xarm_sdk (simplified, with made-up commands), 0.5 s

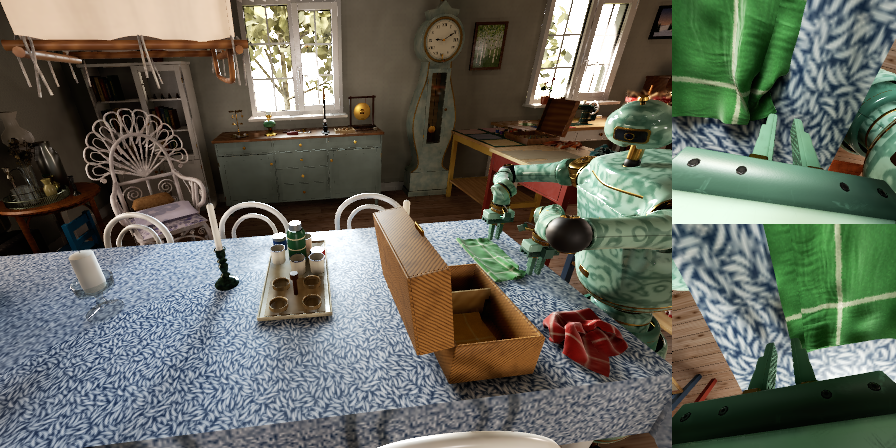R 414 -205 20, 0 -1 -100, 96 27 -1, 20. L 347 45 20, 1 0 -100, -96 -26 -1, 20. Base. Camera 857 1073 683, 16 -88 -44, -99 -17 -3
right.set_servo_cartesian([413.6, -204.8, 19.6, -179.7, 0.3, 105.5])
right.set_gripper_position(152)
left.set_servo_cartesian([347.0, 44.8, 19.8, -179.6, -0.2, -74.8])
left.set_gripper_position(152)
base.move(0.0, 0.0, 0.0)

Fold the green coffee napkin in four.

right.set_servo_cartesian([409.9, -206.4, 57.6, -180.0, 0.4, 103.9])
left.set_servo_cartesian([342.6, 44.6, 57.7, -179.6, -0.2, -74.8])
